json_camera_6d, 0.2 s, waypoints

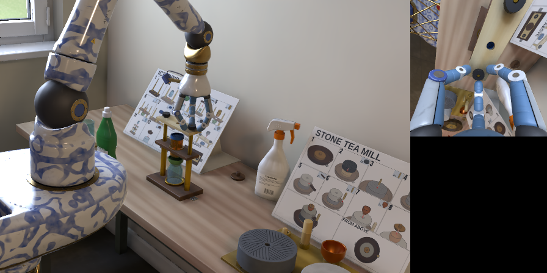R -36 -33 1472, -8 93 37, 83 -14 54, 33, tips 0 -24 146, 21 13 147, -21 12 147. Base. Camera 1441, 8 -92 -37
{"arm": {"position": [-0.036, -0.033, 1.472], "rotation": [-0.552, -0.349, 0.757, 0.830, -0.142, 0.540], "gripper": 0.033, "thumb": [0.000, -0.024, 0.146], "index": [0.021, 0.013, 0.147], "middle": [-0.021, 0.012, 0.147]}, "base": [0.000, 0.000, 0.000]}

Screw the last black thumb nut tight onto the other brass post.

{"arm": {"position": [-0.036, -0.033, 1.472], "rotation": [-0.872, -0.244, 0.424, 0.482, -0.286, 0.828], "gripper": 0.032, "thumb": [0.000, -0.024, 0.146], "index": [0.021, 0.012, 0.147], "middle": [-0.021, 0.012, 0.147]}, "base": [0.000, 0.000, 0.000]}
